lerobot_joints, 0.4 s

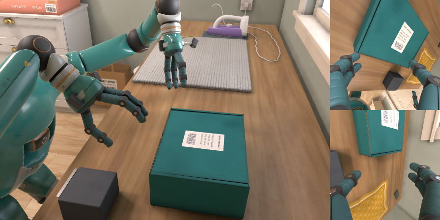R joints 142 77 -55 125 85 -99 73, 517 -148 1009, 70 7 -71, 71 7 70, 99, tips 0 -59 145, 12 58 147, -12 57 147. L joints 129 69 -47 88 -75 97 -4, 583 139 989, 23 -41 -88, 44 -77 47, 100, tips 0 59 146, 12 -58 146, -12 -58 147. Torso joints 231. Base. Camera 733 -637 1382, -20 83 -53, 97 23 0
{"right_j1.pos": 142.1, "right_j2.pos": 76.7, "right_j3.pos": -55.2, "right_j4.pos": 124.7, "right_j5.pos": 85.0, "right_j6.pos": -99.3, "right_j7.pos": 73.2, "right_grip.pos": 79, "right_thumb_x.pos": 0.0, "right_thumb_y.pos": -58.8, "right_thumb_z.pos": 145.2, "right_index_x.pos": 11.5, "right_index_y.pos": 58.1, "right_index_z.pos": 146.5, "right_middle_x.pos": -11.5, "right_middle_y.pos": 57.4, "right_middle_z.pos": 146.8, "left_j1.pos": 129.1, "left_j2.pos": 68.6, "left_j3.pos": -46.5, "left_j4.pos": 88.0, "left_j5.pos": -74.9, "left_j6.pos": 97.5, "left_j7.pos": -3.8, "left_grip.pos": 79, "left_thumb_x.pos": 0.0, "left_thumb_y.pos": 58.8, "left_thumb_z.pos": 145.7, "left_index_x.pos": 11.5, "left_index_y.pos": -58.5, "left_index_z.pos": 146.3, "left_middle_x.pos": -11.5, "left_middle_y.pos": -57.7, "left_middle_z.pos": 146.5, "t1.pos": 231.1, "forward.pos": 0.0, "left.pos": 0.0, "turn_left.pos": 0.0}

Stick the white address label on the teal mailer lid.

{"right_j1.pos": 142.1, "right_j2.pos": 76.7, "right_j3.pos": -55.2, "right_j4.pos": 124.7, "right_j5.pos": 85.0, "right_j6.pos": -99.4, "right_j7.pos": 73.2, "right_grip.pos": 79, "right_thumb_x.pos": 0.0, "right_thumb_y.pos": -59.4, "right_thumb_z.pos": 146.0, "right_index_x.pos": 11.5, "right_index_y.pos": 58.4, "right_index_z.pos": 147.0, "right_middle_x.pos": -11.5, "right_middle_y.pos": 57.7, "right_middle_z.pos": 146.8, "left_j1.pos": 126.2, "left_j2.pos": 76.0, "left_j3.pos": -42.4, "left_j4.pos": 91.3, "left_j5.pos": -69.0, "left_j6.pos": 100.2, "left_j7.pos": -10.2, "left_grip.pos": 79, "left_thumb_x.pos": 0.0, "left_thumb_y.pos": 59.1, "left_thumb_z.pos": 145.6, "left_index_x.pos": 11.5, "left_index_y.pos": -58.9, "left_index_z.pos": 146.4, "left_middle_x.pos": -11.5, "left_middle_y.pos": -58.0, "left_middle_z.pos": 147.0, "t1.pos": 231.1, "forward.pos": 0.0, "left.pos": 0.0, "turn_left.pos": 0.0}
